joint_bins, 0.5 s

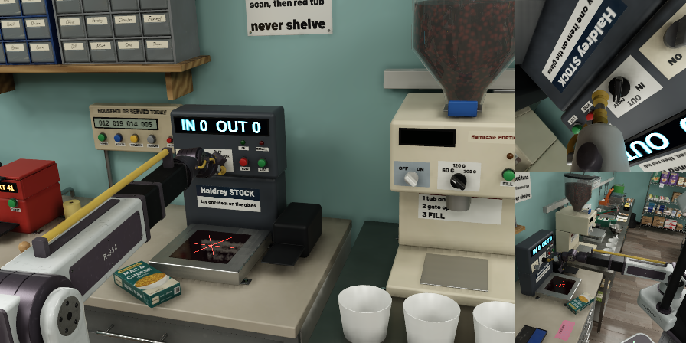R joints -49 91 70 129 -8 -26 45, 620 637 1130, 64 64 -42, -40 75 53, 40. Torso joints 703. Camera 81 -844 1646, 38 87 -32, 91 -42 -6

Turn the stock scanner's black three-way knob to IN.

127 131 133 133 127 125 129 255 128
